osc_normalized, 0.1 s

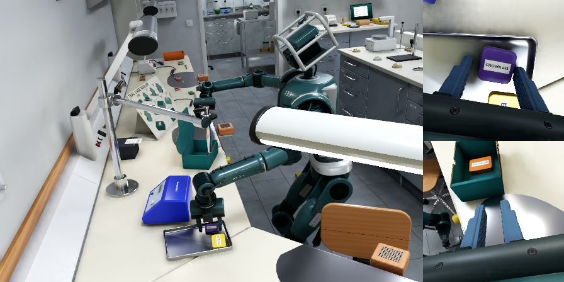R 539 -233 1015, 13 84 -52, 99 -15 1, 20. L 448 575 898, 0 -26 -97, -100 -6 2, 57. Base. Camera 300 1735 1715, 9 -92 -39, -99 -6 -8

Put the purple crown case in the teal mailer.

[0.000, 0.000, 0.000, 0.000, 0.000, 0.000, 0.63, 0.000, 0.000, 0.000, 0.000, 0.000, 0.000, 0.32, 0.000, 0.000, 0.000]
